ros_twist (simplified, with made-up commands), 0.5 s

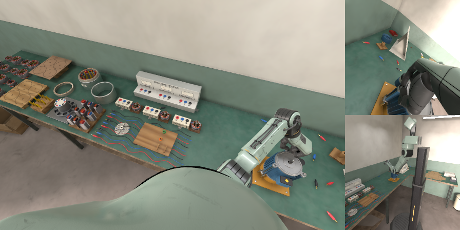R 586 -433 180, 0 -4 -100, -18 -98 4, 0, tips 19 44 129, 25 67 131, 8 54 75, -14 52 68. Base. Head 19 54. Camera 98 24 923, 55 19 -81, 33 -94 0

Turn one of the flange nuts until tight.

twist: {linear: {x: -0.003, y: 0.000, z: 0.000}, angular: {x: -0.01, y: 0.01, z: -0.33}}
gripper: {position: 0.000}
thumb: {thumb_x: 0.000, thumb_y: 0.000, thumb_z: 0.000}
index: {index_x: 0.000, index_y: 0.000, index_z: 0.000}
middle: {middle_x: 0.000, middle_y: 0.000, middle_z: 0.000}
ring: {ring_x: 0.000, ring_y: 0.000, ring_z: 0.000}
cmd_vel: {linear: {x: 0.000, y: 0.000}, angular: {z: 0.000}}
head: {pan: 0.00, tilt: 0.00}
